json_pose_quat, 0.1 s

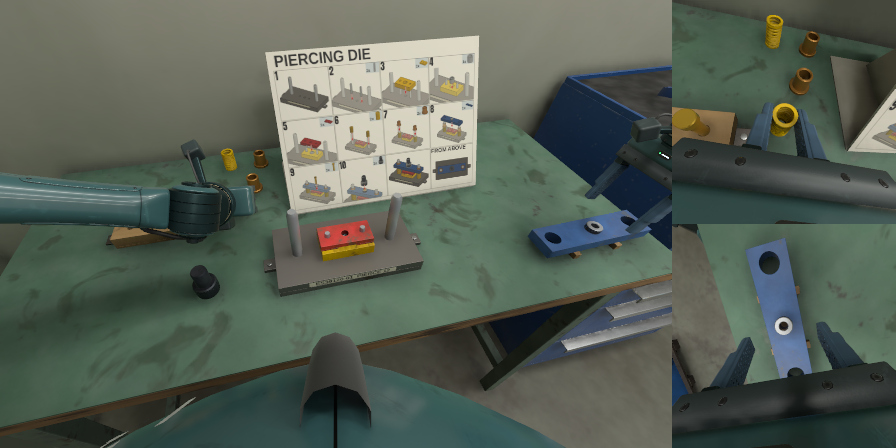R 493 -487 932, -6 24 -97, 97 23 -1, 78. L 558 199 899, 79 8 -61, 10 -99 1, 27. Base. Head 0 47. Camera 109 0 1305, 68 0 -73, 0 -100 0
{"right": {"position": [0.493, -0.487, 0.932], "rotation": [0.098, -0.615, -0.779, -0.074], "gripper": 0.078}, "left": {"position": [0.558, 0.199, 0.899], "rotation": [0.019, -0.896, -0.049, -0.441], "gripper": 0.027}, "base": [0.000, 0.000, 0.000], "head": [-0.001, 0.821]}

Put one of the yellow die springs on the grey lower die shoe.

{"left": {"position": [0.556, 0.177, 0.937], "rotation": [0.018, -0.896, -0.047, -0.441], "gripper": 0.000}, "head": [-0.001, 0.820]}
